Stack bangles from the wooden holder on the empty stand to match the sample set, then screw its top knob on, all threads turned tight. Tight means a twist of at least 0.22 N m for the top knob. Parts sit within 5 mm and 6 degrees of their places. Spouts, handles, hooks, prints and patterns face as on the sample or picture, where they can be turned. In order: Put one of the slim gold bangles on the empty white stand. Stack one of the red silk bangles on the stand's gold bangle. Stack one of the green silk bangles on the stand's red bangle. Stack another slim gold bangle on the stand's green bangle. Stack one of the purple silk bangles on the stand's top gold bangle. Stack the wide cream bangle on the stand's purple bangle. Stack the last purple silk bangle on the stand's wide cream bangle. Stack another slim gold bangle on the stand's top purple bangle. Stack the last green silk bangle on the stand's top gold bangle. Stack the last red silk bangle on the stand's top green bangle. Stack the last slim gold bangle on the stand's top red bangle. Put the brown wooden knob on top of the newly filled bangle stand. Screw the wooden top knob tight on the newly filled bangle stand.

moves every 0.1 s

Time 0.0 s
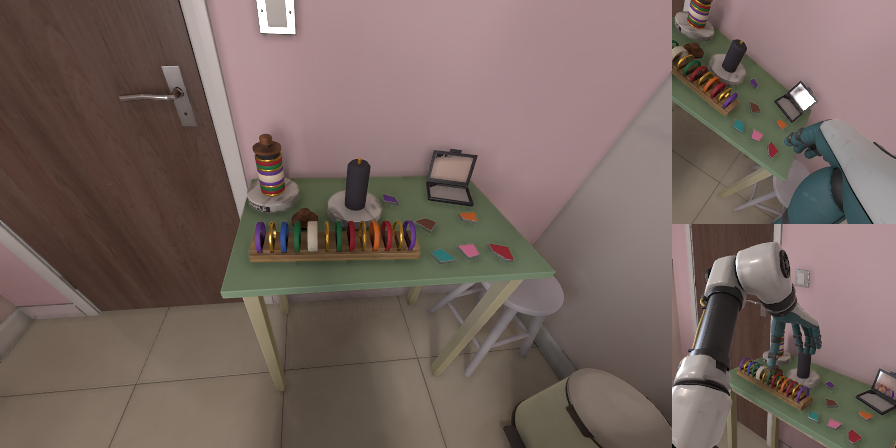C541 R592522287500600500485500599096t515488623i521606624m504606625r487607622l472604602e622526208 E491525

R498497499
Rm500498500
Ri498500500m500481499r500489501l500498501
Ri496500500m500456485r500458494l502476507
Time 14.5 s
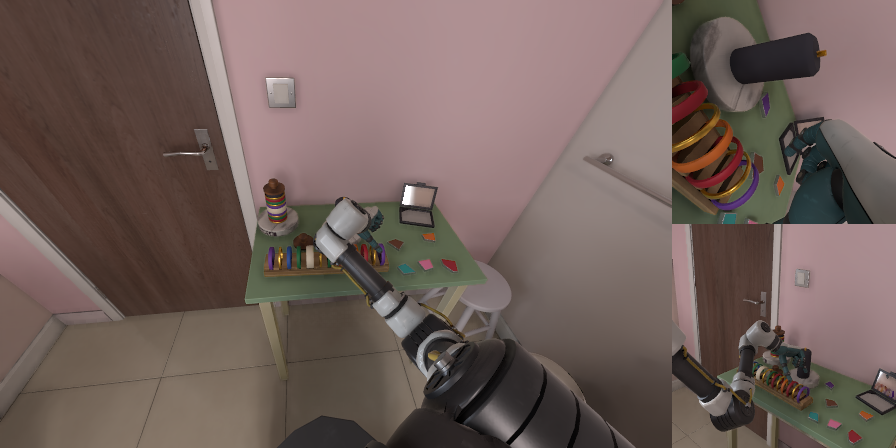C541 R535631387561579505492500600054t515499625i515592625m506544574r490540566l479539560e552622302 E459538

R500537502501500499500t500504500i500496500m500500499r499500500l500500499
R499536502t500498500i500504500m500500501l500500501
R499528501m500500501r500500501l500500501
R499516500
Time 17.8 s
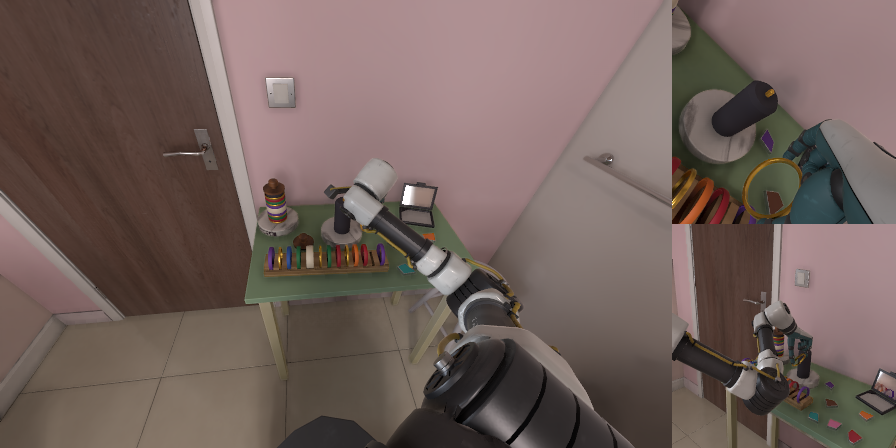C541 R527615396516599503494498600044t515506625i515585626m506545562r490543556l478542551e573598316 E459538

R488468516500501520500
R489471517500502520500
R489477520500502520500
R489485523501501521500
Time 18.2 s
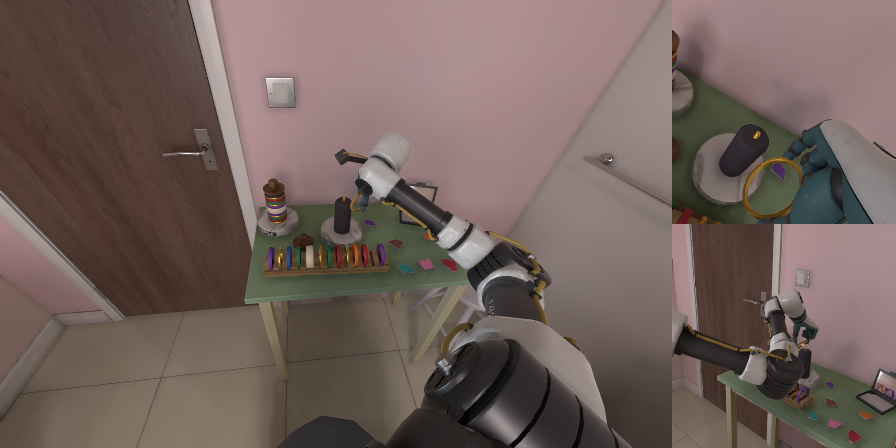C541 R522605404489599502496497600044t515506625i515585626m506545562r490543556l478542551e578586320 E459538

R489493525501499521500
R491499524500499520500
R492502522500499520500
R494504519500499520500
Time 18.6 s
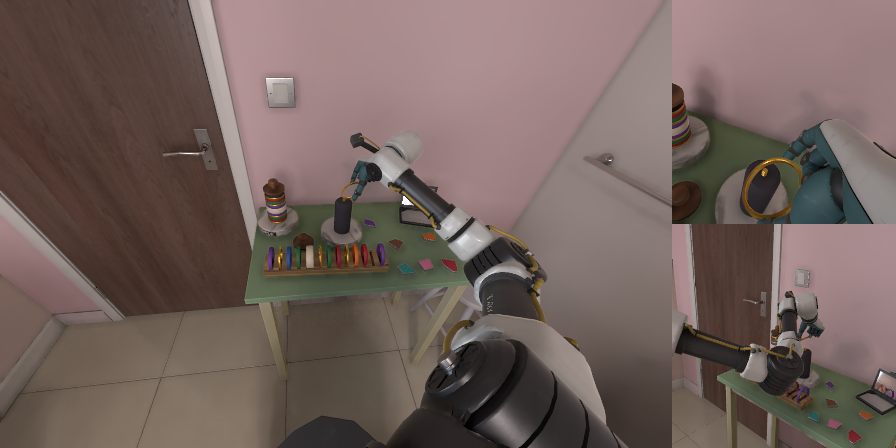C541 R517603414460592501496497600044t515506625i515585626m506545562r490543556l478542551e577585321 E459538

R495505515499499520500
R497509513498499520500
R497514512498499520500
R498520510498500519500
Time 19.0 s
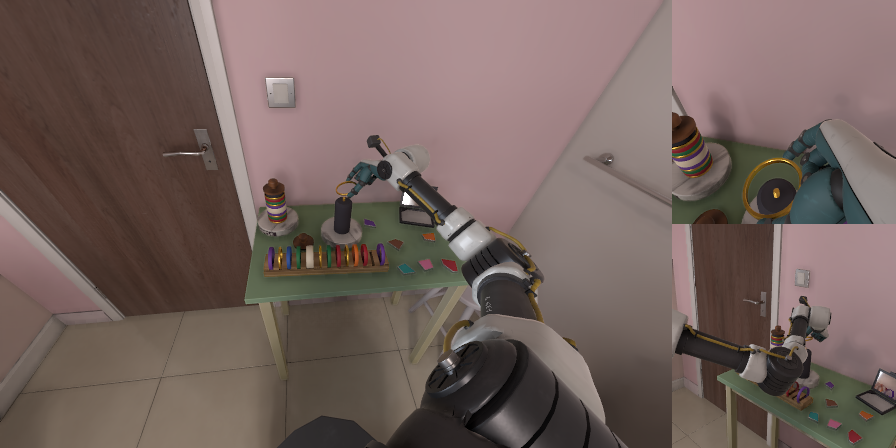C541 R514607420436577498495498600044t515506625i515585626m506545562r490543556l478542551e576587321 E459538

R499522507498500517500
R500518503499500513500
R500511500500501509500
R500504498500501504500
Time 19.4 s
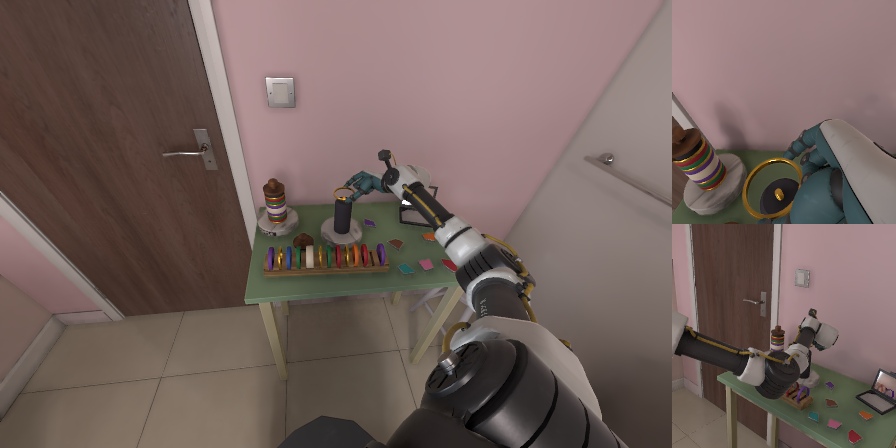C541 R514615422422563497496499600044t515506625i515585626m506545562r490543556l478542551e574590320 E459538

R500500498
R500498498500500500500
hold
hold
R500506499500500502500
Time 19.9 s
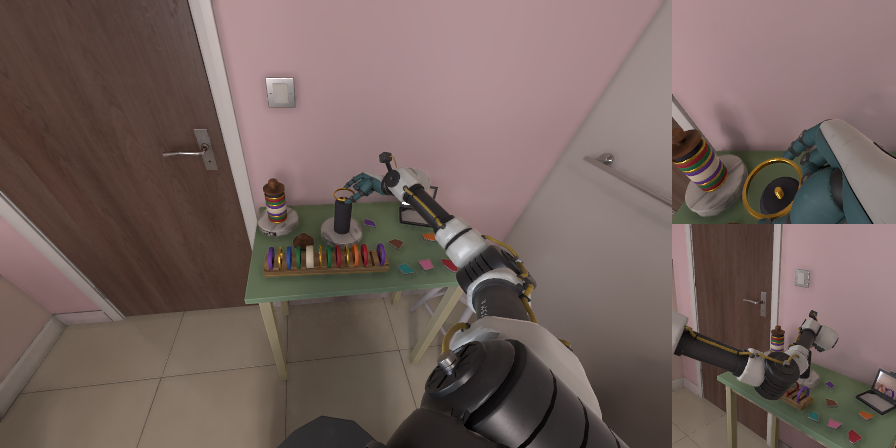C541 R514615422421562497496500600044t515506625i515585626m506545562r490543556l478542551e574590320 E459538

R500514500500500503500
R500519500500500503500
R500517499
R500517498
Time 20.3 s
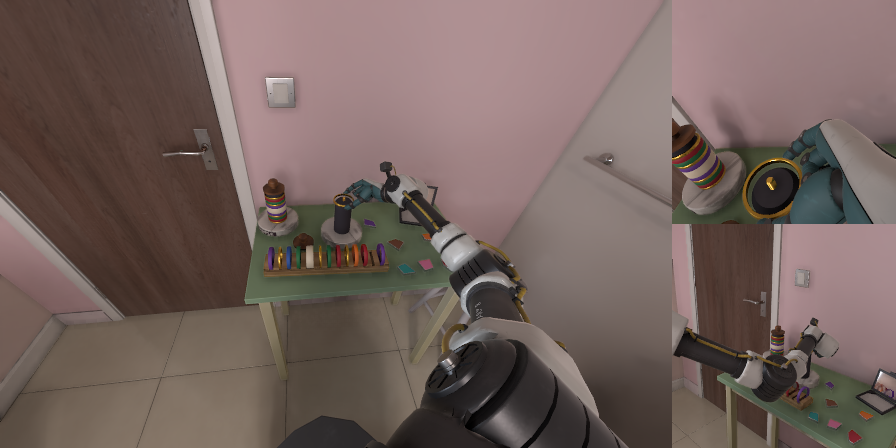C541 R514622423419559497496500600044t515506625i515585626m506545562r490543556l478542551e572593320 E459538

R500519498
R500528498
R499537498
R500541498
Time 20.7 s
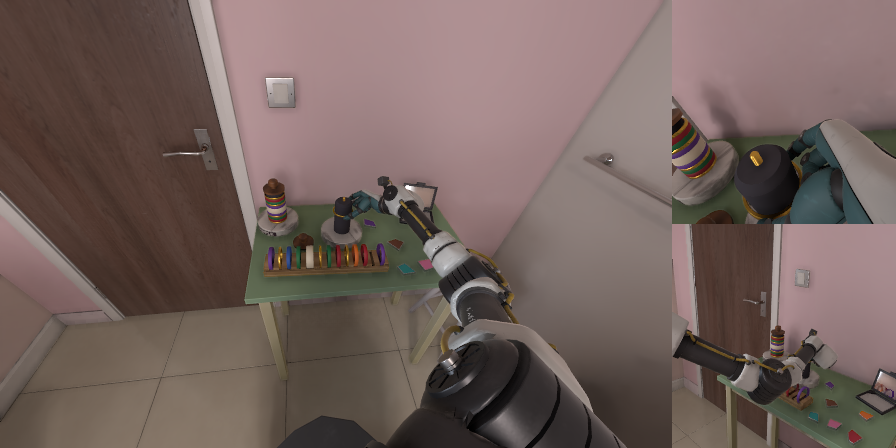C541 R514635423419559497496500600044t515506625i515585626m506545562r490543556l478542551e567598320 E459538

R500540499
R500532498
R499521498
R500509498
